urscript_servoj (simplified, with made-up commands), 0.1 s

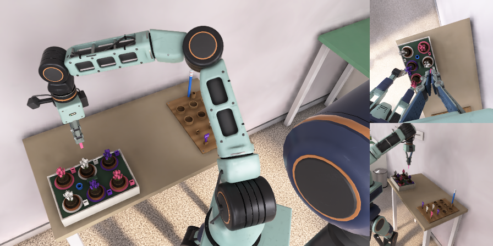R joints -122 -54 -106 91 -53 77 -24, 541 -126 227, -1 0 -100, 72 -69 -1, 3. Torso joints 388. Base. Camera 117 355 1018, 13 -63 -77, -96 -28 7
servoj([-2.1239, -0.9437, -1.8487, 1.5829, -0.9214, 1.3448, -0.4102])
rq_move(249)
set_torso([0.388])
set_base([0.000, 0.000, 0.0000])

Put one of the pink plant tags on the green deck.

servoj([-2.2311, -1.0028, -1.9048, 1.5357, -0.9661, 1.3067, -0.3613])
rq_move(255)
set_base([0.000, 0.000, 0.0001])
